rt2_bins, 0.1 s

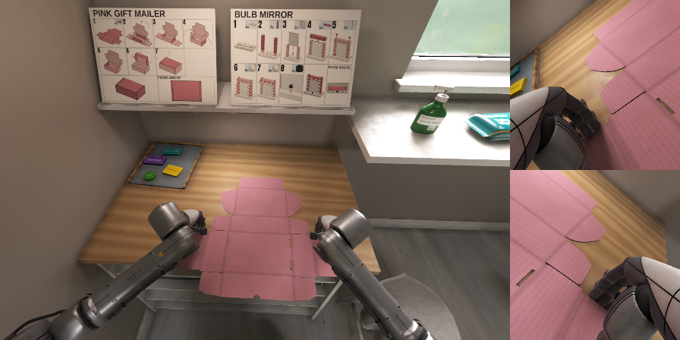R 505 -209 783, -17 0 -99, 99 -2 -17, 61, tips 12 13 134, 25 91 136, 6 89 135, -11 89 131. L 511 219 783, -16 0 -99, -99 2 16, 59, tips 13 -13 134, 25 -89 135, 7 -89 135, -11 -89 131. Base. Head 2 45. Camera 135 3 1491, 71 3 -70, 4 -100 0

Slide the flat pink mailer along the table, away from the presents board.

0 128 128 128 128 128 128 108 128 128 128 128 128 128 128 128 128 128 128 128 128 128 129 128 128 128 110 128 128 128 128 128 128 128 128 128 128 128 128 128 128 128 128 128
